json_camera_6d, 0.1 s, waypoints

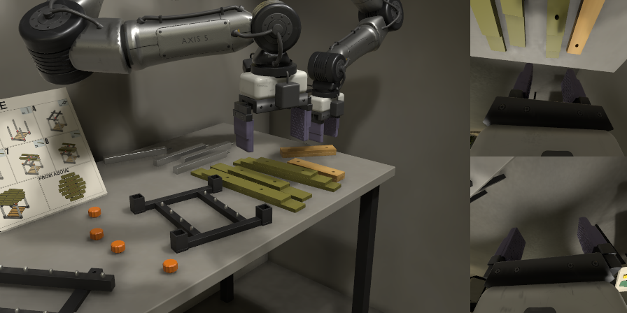R 60 -32 860, 1 94 35, 87 -18 47, 94. L 228 -58 1384, 1 94 35, 71 -25 66, 52. Base. Camera 1317, -1 -94 -35
{"right": {"position": [0.060, -0.032, 0.860], "rotation": [-0.499, -0.294, 0.815, 0.866, -0.181, 0.466], "gripper": 0.094}, "left": {"position": [0.228, -0.058, 1.384], "rotation": [-0.705, -0.240, 0.667, 0.709, -0.253, 0.658], "gripper": 0.052}, "base": [0.000, 0.000, 0.000]}

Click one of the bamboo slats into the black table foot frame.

{"right": {"position": [0.060, -0.032, 0.860], "rotation": [-0.499, -0.294, 0.815, 0.866, -0.180, 0.466], "gripper": 0.094}, "left": {"position": [0.230, -0.057, 1.445], "rotation": [-0.729, -0.231, 0.644, 0.684, -0.261, 0.681], "gripper": 0.052}, "base": [0.000, 0.000, -0.001]}
